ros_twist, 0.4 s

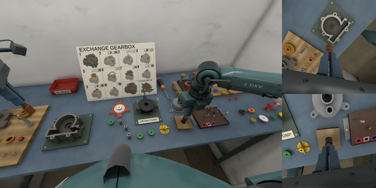R 362 -259 949, -1 0 -100, 1 -100 0, 5. L 392 328 1101, 1 0 -100, -91 -42 -1, 5. Base. Head -9 45. Camera 110 -12 1353, 70 -11 -70, -15 -99 0

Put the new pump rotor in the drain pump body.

right_twist: {linear: {x: 0.003, y: 0.001, z: 0.134}, angular: {x: 0.00, y: 0.00, z: 0.00}}
right_gripper: {position: 0.000}
left_twist: {linear: {x: 0.000, y: 0.000, z: 0.000}, angular: {x: 0.00, y: 0.00, z: 0.00}}
left_gripper: {position: 0.000}
cmd_vel: {linear: {x: 0.000, y: 0.000}, angular: {z: 0.000}}
head: {pan: 0.00, tilt: 0.00}
